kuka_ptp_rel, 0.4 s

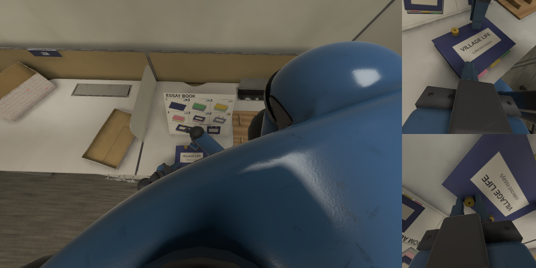R joints -11 -18 109 0 -91 168, 319 -170 788, 0 0 -100, -38 92 0, 30. L joints -11 -23 95 60 -63 -94, 292 0 792, 14 -81 -56, -99 -17 -1, 0. Torso joints 733. Base. Head -34 66. Camera 78 -33 1635, 33 -22 -92, -56 -83 0

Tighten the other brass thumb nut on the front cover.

R: PTP_REL {A1 -0.29, A2 0.13, A3 -0.10, A4 -0.30, A5 -0.07, A6 -34.42}
